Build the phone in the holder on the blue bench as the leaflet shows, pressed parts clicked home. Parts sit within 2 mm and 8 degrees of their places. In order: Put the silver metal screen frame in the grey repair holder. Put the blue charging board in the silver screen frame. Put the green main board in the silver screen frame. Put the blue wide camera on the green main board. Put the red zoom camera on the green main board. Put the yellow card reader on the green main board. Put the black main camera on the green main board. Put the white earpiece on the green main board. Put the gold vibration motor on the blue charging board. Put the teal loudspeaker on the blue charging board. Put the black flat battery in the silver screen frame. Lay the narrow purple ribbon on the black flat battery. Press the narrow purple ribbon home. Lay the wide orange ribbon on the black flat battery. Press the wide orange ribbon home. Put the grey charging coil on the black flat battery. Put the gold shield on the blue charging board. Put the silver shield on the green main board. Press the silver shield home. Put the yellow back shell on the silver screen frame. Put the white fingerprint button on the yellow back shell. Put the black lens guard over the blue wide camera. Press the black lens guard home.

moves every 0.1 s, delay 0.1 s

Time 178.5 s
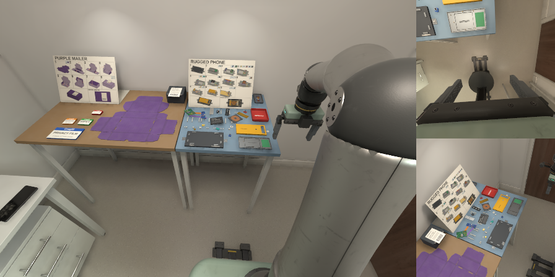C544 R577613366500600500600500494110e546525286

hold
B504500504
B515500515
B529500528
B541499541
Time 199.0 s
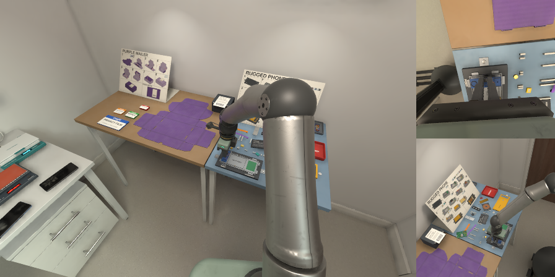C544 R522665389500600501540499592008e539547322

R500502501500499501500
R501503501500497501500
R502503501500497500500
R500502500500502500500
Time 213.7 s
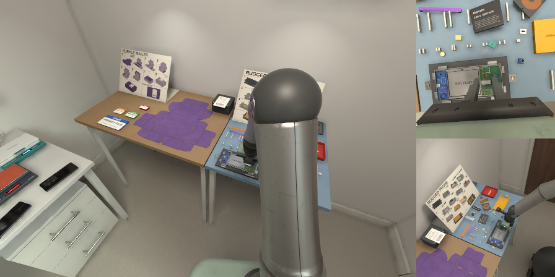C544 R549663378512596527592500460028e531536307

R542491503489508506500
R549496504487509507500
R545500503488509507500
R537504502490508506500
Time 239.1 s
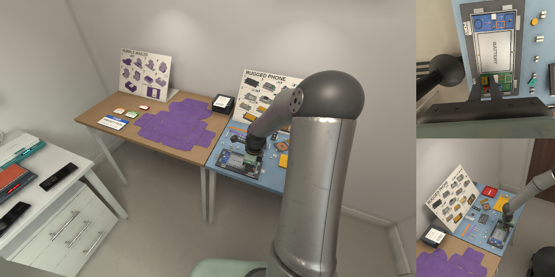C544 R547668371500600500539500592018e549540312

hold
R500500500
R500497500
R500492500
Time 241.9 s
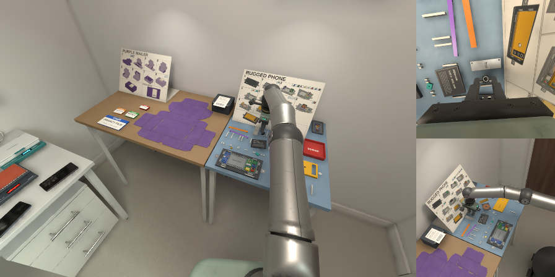C544 R577666435504600500542498591027e560595346

R500511500
R501507500
R501504500
hold
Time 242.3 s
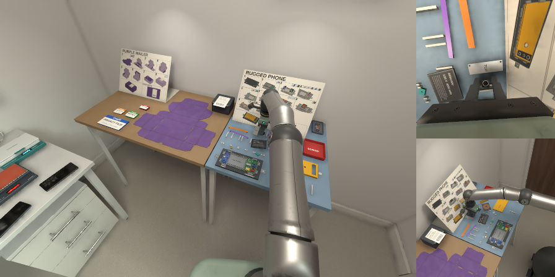C544 R577670435504600501542498591027e560596347

hold
R499500500500500500482
hold
hold
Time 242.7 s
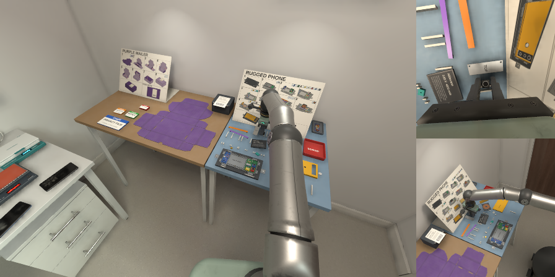C544 R577670435504600501542498591017e560596347

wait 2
R500498500
R500496500
R500492500
R500488500
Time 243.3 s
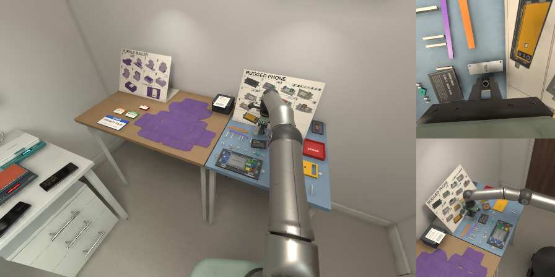C544 R577669435504600500542498591017e560595346

R500486500
R501487500
R500491500
hold
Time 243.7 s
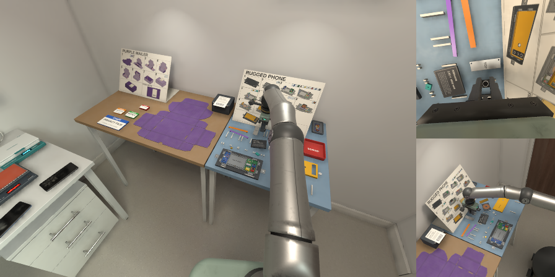C544 R577663435504600501542498591017e560593346

hold
hold
R496495491501508503500
R492490480503517506500
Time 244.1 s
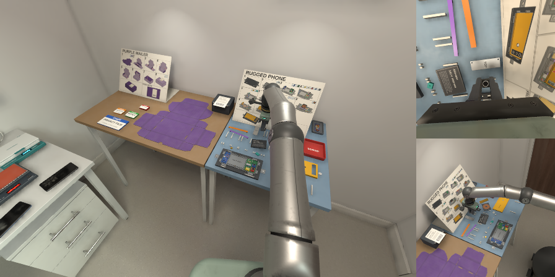C544 R577663434504600500544498590017e560589344

R488489472505523507500
R485494467505527507500
R484496462506531508500
R484497459508533508500
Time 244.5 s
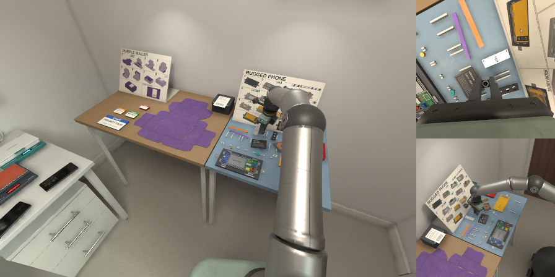C544 R571659422495599509575498567017e561562332

R484499458510535507500
R484501457510535505500
R485502457511535504500
R486503459511534502500
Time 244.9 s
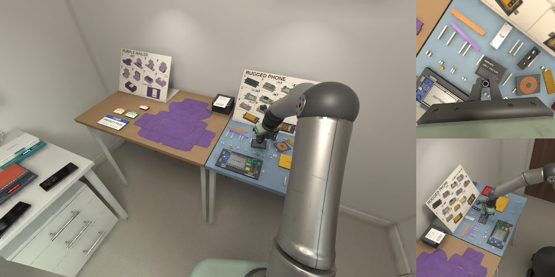C544 R564658403495596529598499518017e554543316

R488504462510532500500
R490505465509529499500
R492507470508524499500
R494509477506519498500
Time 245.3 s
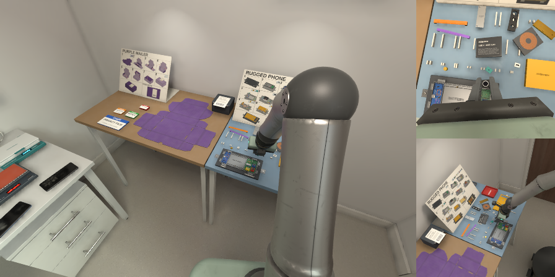C544 R560660388510591541597501475017e541536308

R497507488503511498500
hold
R501500499
hold
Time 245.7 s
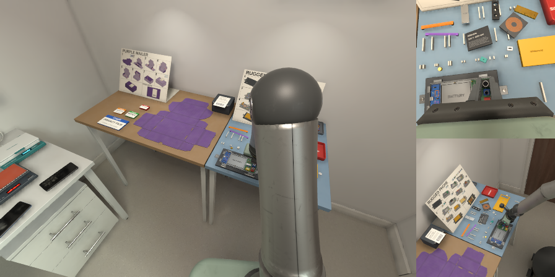C544 R558662382519588544591501458017e529536307

R499500500
R500502501499499500500
R500504501
R500506501
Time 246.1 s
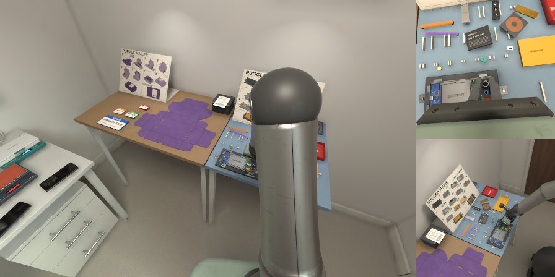C544 R558663382519588543591501459017e530537308

R499508500
R500507500
R500505500
R500505500
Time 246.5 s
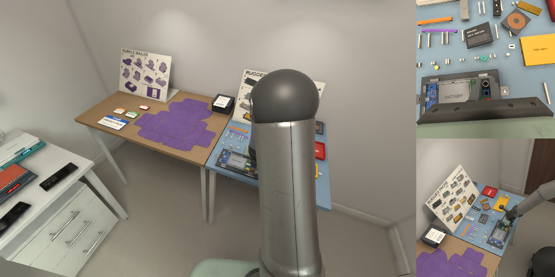C544 R558666382519588544591501459017e531538310

R501506500
R501510499
R500512499
R500513499
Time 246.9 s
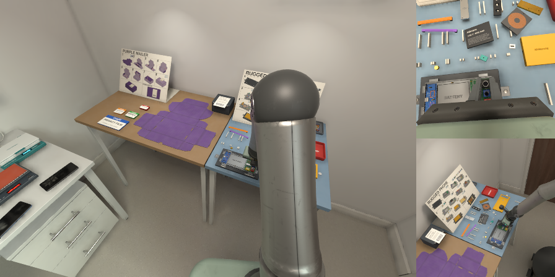C544 R558667382519587545591501459017e531539311

R501511499
R501506499
R501502499
R501500499
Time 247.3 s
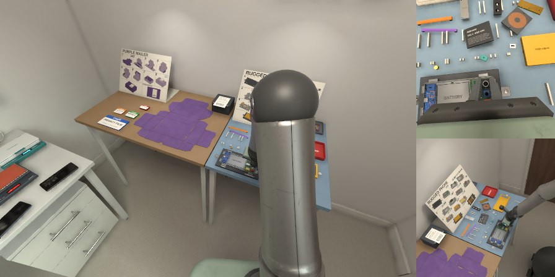C544 R558667382519588544591501459017e531539311

R501499499
R501498499
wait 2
R500500499
R499501499500500500510
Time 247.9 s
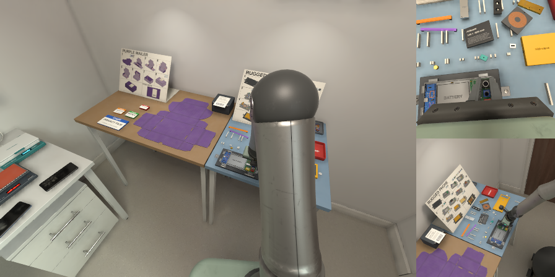C544 R558667382519588544591501459017e531539310

R499501499500500500506
R502501498499500500500
hold
hold
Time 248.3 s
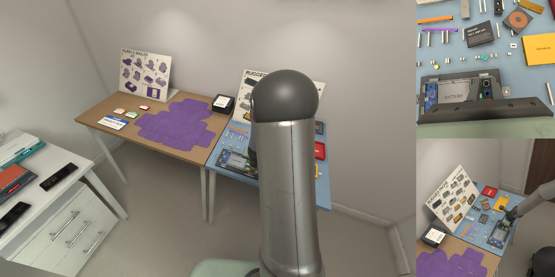C544 R557667382519588544591501459022e531538310

R501497499
R501492499
R501488500
R501487501499498500495
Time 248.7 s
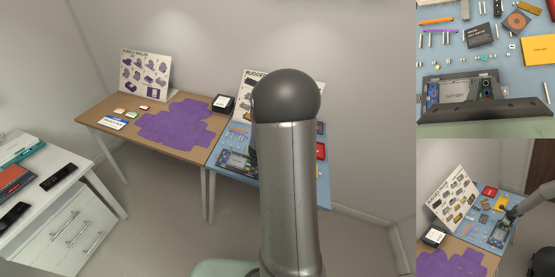C544 R558663382519588544591501459023e530537308

R505491504496490501500
R510494507494481502500e541496499
R514496509492476502500e543499501
R515497511490471502500e542505505
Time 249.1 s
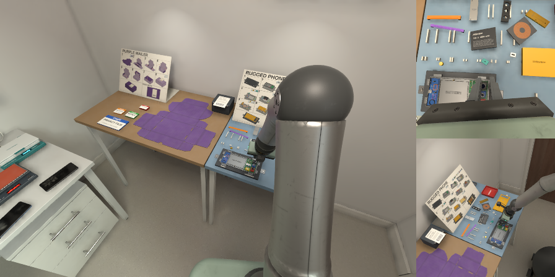C544 R561660385507592539599500483018e544536307

R518499511488466501500
R521500511488464499500
R521500511489464497500
R521501511489467496500
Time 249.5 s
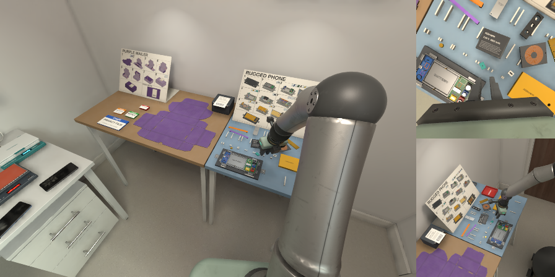C544 R569660389493597523595500530018e556539311

R521502510490469495500
R519502509492472494500
R517502508494475494500
R515503508495478494500
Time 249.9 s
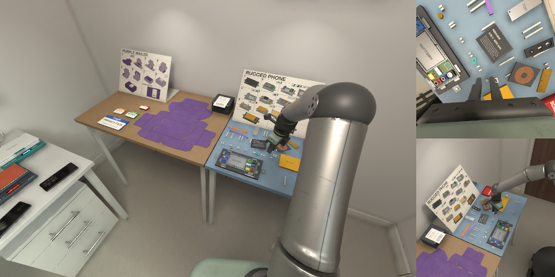C544 R578661393494600505572500570018e562548319

R513504507496481495500
R508503504498488497500
hold
hold
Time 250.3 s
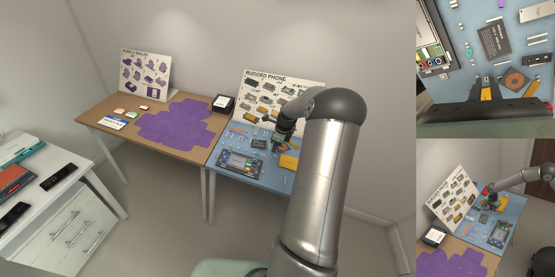C544 R583662396499600500553501585018e564552323

hold
R505510497500501500497
R509520495500502499497
R506520497
R501515499
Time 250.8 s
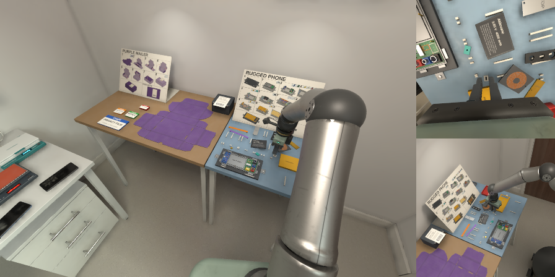C544 R585666394500600500554500584015e565554324

R500510499
R500506499
R500503500
hold
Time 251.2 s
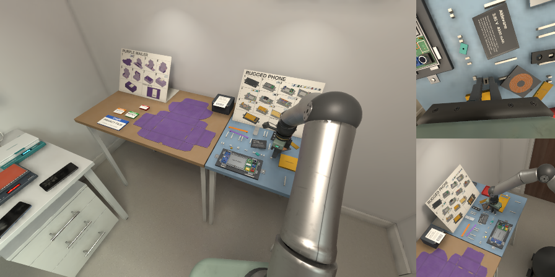C544 R585671394500600500555500584015e566556326

hold
hold
R500500500500500500485
hold
hold
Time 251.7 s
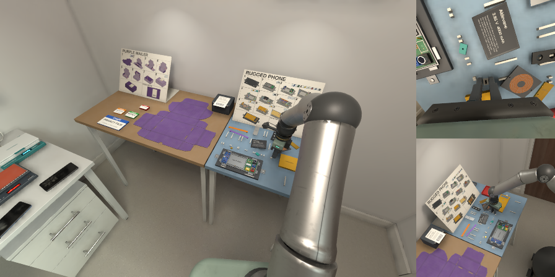C544 R585671394500600500555500584013e566556326

hold
R500498500
R500495500
R500492500
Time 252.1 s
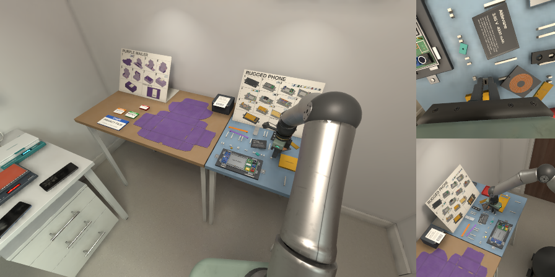C544 R585670394500600500555500584011e566556325

R500489500
R500487500
R500487500
R500490500
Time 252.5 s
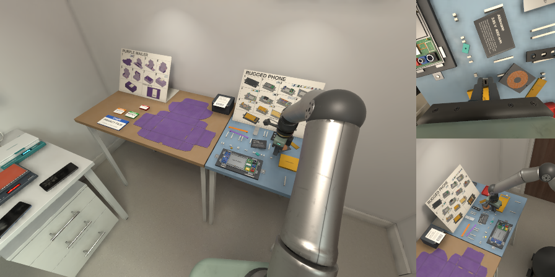C544 R585665394500600500555500584011e565553323

hold
hold
hold
R488494497500498500500
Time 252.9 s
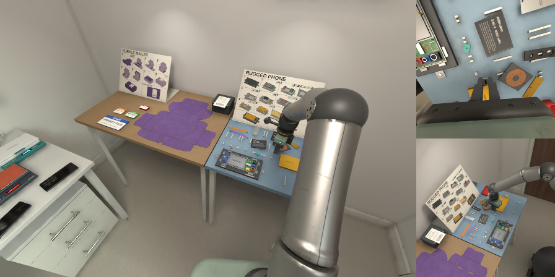C544 R585664394500600500555500584011e565553323

R475488493500496500500
R464489489500494500500
R457495486500493501500
R454499486500493501500
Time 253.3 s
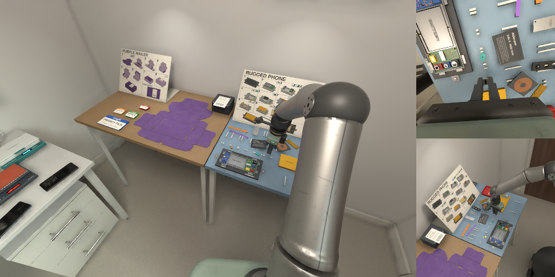C544 R570660389500600500547500588011e559546318

R455503486500493500500
R462509488500494500500
R471511491500496500500
R485508495
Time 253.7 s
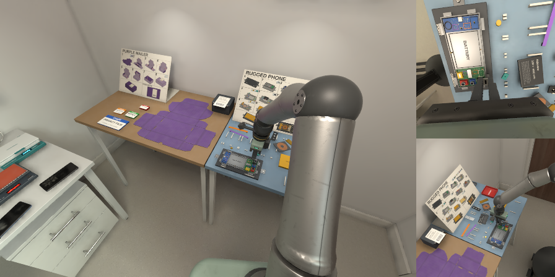C544 R555662384500600500540500592011e553543317

R495503498
R500500500
hold
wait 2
R501502501
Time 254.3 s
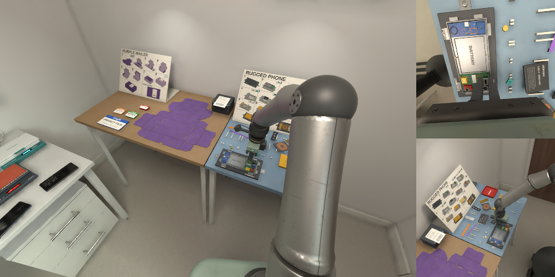C544 R552664384500600500539500592011e551543317

R501503501
R500506501
R500508500
R500507500
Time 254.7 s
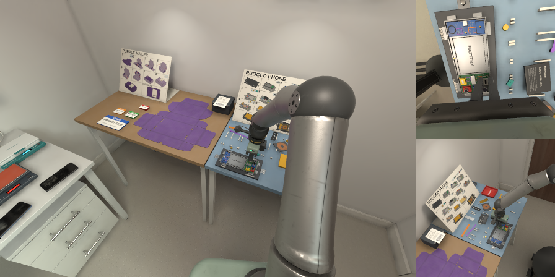C544 R552666384500600500539500592011e552544318

R500504500
R500505500
R500507500
R500509500e496504506
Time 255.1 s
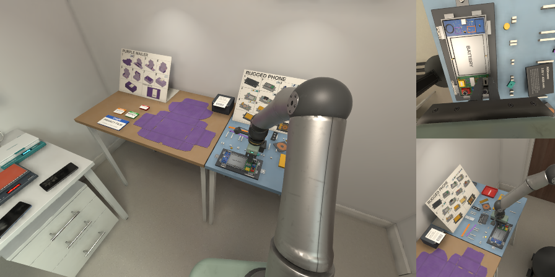C544 R552668384500600501539499592011e552546320

R500512500499500500500e497506507
R500512500
R500511500
R500507500
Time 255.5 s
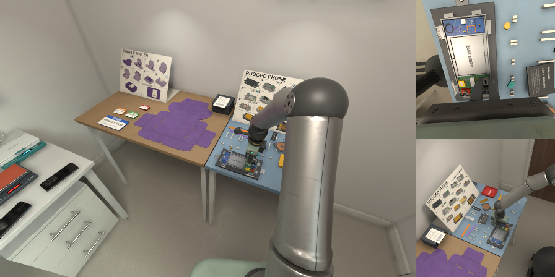C544 R552668384500600500539500592011e551546320

R500503500
R500500500
R500499500
hold
hold
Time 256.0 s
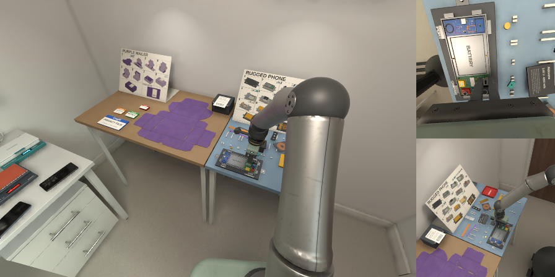C544 R552668384500600500539500592011e551546319

hold
R500498500
hold
hold
R500499500
R500501499500500500510
R500501499500500500506
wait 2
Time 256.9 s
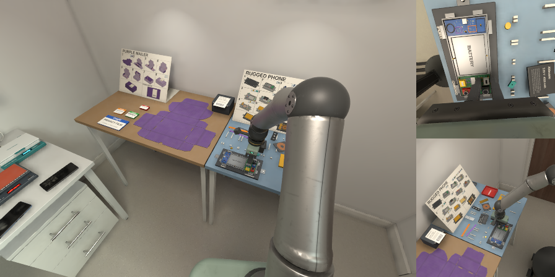C544 R552668384500600500539500592017e551545319

R500500500
R500497500
R500492500
R500488500
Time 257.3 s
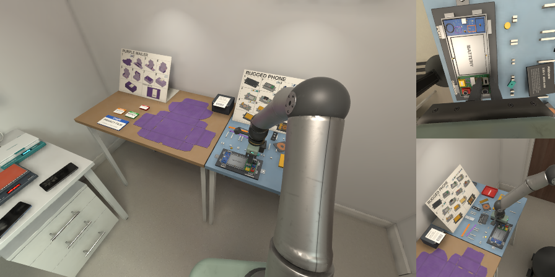C544 R552667384500600500539500592017e551545318

R498487503500503500503
R488488516500518500500
R477491529500533500500
R472496534500539500500
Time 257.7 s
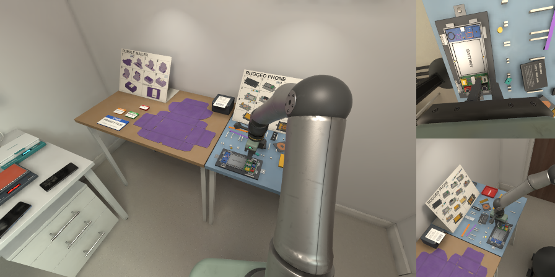C544 R550662387500600500550500586020e548544318

R474499534500539500500
R476500531500536500500
R478502528500532500500
R481503524500527500500
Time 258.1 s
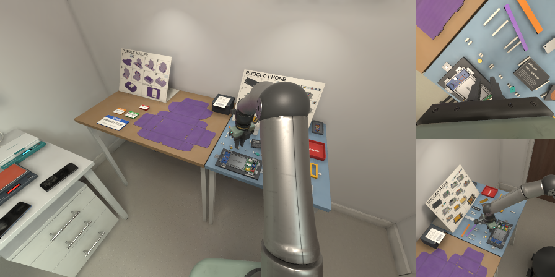C544 R537661403500600500592500538020e535554328

R486504519500522500500
R492503510501513500500
hold
hold
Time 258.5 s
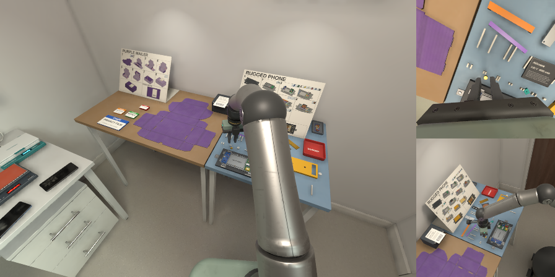C544 R531662409500600500599500512020e531558331

hold
R501510495
R502520490
R501520493
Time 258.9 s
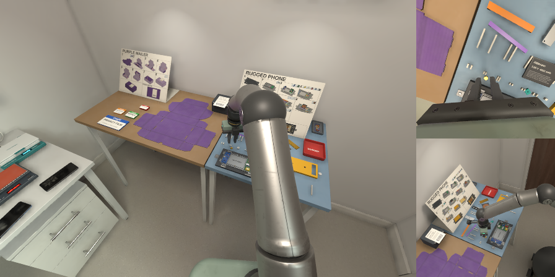C544 R532665408500600500599500512020e531559331

R500515498
R500510500
R501506500
hold
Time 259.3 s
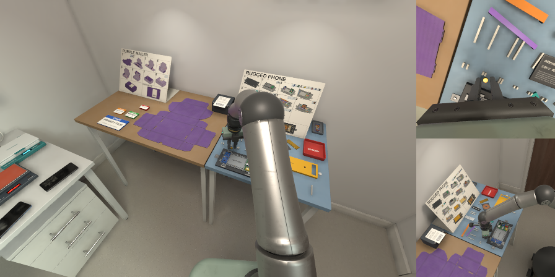C544 R532671407500600500599500512020e531560332

hold
hold
R500500500499500500488
hold
hold
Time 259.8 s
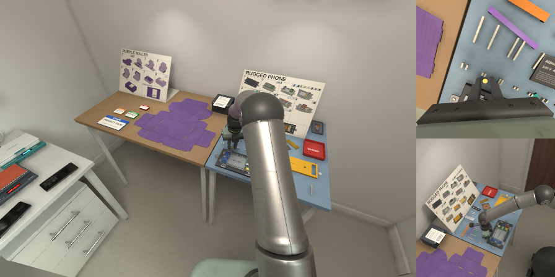C544 R532672407500600499599500512011e532561333

hold
R500498500501500500496
R500496500500500500504
R500492500
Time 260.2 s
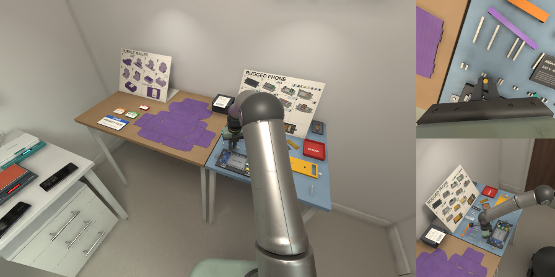C544 R532671407500600500599500512010e532560332

R500489501
R500487500
R500487500
R500490500
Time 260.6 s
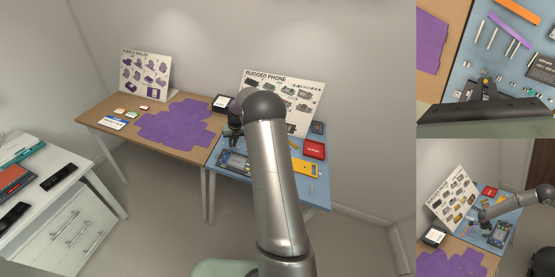C544 R532665407500600500599500512010e532558331

hold
hold
hold
R496493491
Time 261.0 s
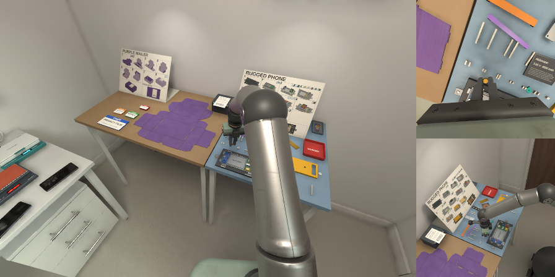C544 R532664407500600499599500512010e532558330

R491488482
R487489473501500500500
R485495467
R484499463
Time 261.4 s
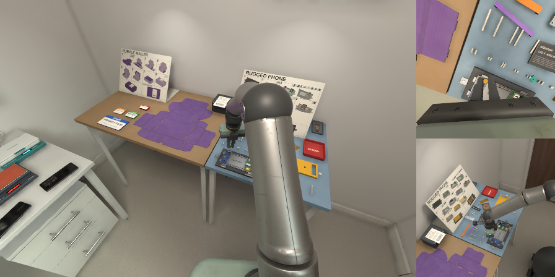C544 R528660397500600500599500512010e530551324

R483503464
R486508471
R490511479
R495508489
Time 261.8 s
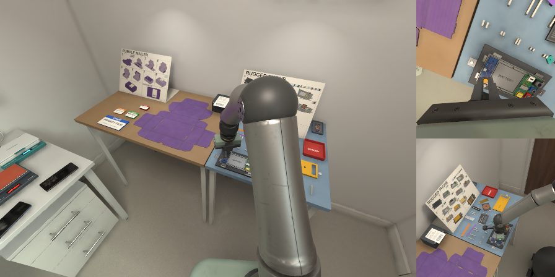C544 R522663383500600500599500512010e527544316

hold
hold
hold
R499502500
R499504500
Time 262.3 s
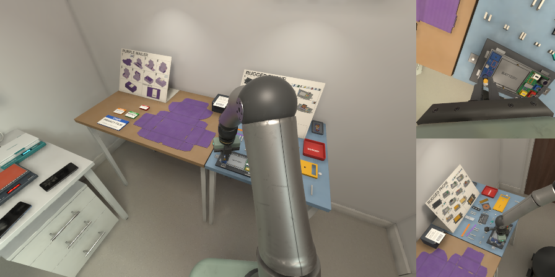C544 R521664382500600500599500512010e526543316

R499506500
R500508500
R501507500
R502505500
